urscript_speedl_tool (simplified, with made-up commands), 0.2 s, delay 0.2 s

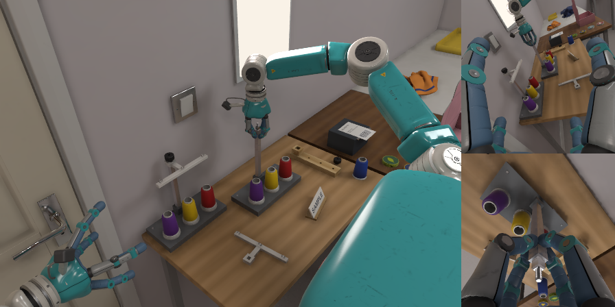R 48 609 961, 1 100 2, 69 -2 72, 7, tips 0 -9 122, 8 0 123, 0 12 122, -12 0 122. L -235 497 442, 57 11 82, 79 -33 -51, 126, tips 0 73 123, 73 0 123, 0 -73 123, -73 0 123. Base. Camera 821, -3 58 82, 100 5 0

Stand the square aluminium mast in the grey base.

right: speedl(in_tool([-0.002, -0.002, 0.056, -0.01, -0.02, 0.00]), a=5)
right: rq_move(255)
right: set_thumb([0.000, 0.000, 0.000])
right: set_index([0.000, 0.000, 0.000])
right: set_middle([0.000, 0.000, 0.000])
right: set_ring([0.000, 0.000, 0.000])
left: speedl(in_tool([0.000, 0.000, 0.000, 0.00, 0.00, 0.00]), a=5)
left: rq_move(0)
left: set_thumb([0.000, 0.000, 0.000])
left: set_index([0.000, 0.000, 0.000])
left: set_middle([0.000, 0.000, 0.000])
left: set_ring([0.000, 0.000, 0.000])
set_base([0.000, 0.000, 0.00])
